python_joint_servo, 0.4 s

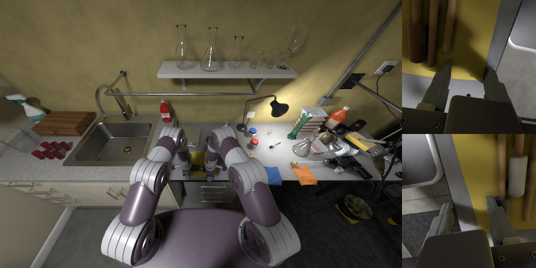R joints -19 66 15 88 3 12 -74, 424 -58 816, -3 0 -100, 100 1 -3, 48. L joints -15 66 17 88 0 9 -75, 438 88 813, 1 -1 -100, -100 0 -1, 48. Torso joints 824. Base. Head 0 48. Camera 22 0 1698, 67 0 -74, 0 -100 0
right.servo_j([-0.340, 1.158, 0.264, 1.535, 0.058, 0.214, -1.295])
right.gripper.move(0.048)
left.servo_j([-0.260, 1.150, 0.290, 1.533, 0.007, 0.152, -1.314])
left.gripper.move(0.048)
torso.move(0.824)
base.move(0.000, 0.000, 0.000)
head.move(-0.002, 0.838)

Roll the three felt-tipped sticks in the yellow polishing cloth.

right.servo_j([-0.330, 1.180, 0.245, 1.493, 0.047, 0.253, -1.294])
left.servo_j([-0.260, 1.154, 0.289, 1.530, 0.011, 0.155, -1.319])
